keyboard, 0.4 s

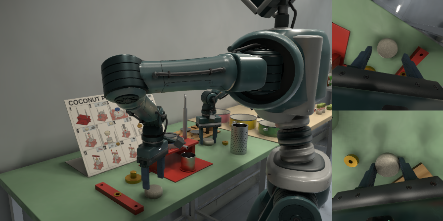R 196 469 1315, 0 100 0, -97 0 -26, 55. L -41 431 848, 0 100 0, -50 0 -86, 75. Base. Camera 485, 0 24 97, 100 0 0

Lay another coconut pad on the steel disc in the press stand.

R> a19 r49 w2 q1 x2
